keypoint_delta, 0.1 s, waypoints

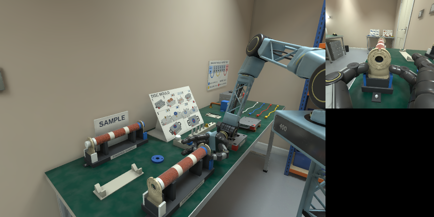R 176 403 670, -64 5 -77, -77 0 64, 49, tips 0 -39 161, 30 95 176, 0 33 161, -30 95 176. Base. Camera 482, 0 28 96, 100 0 0

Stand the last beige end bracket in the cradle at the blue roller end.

R500501500488501510511501491t500504498i500500500m500496499r500499501 B500500500
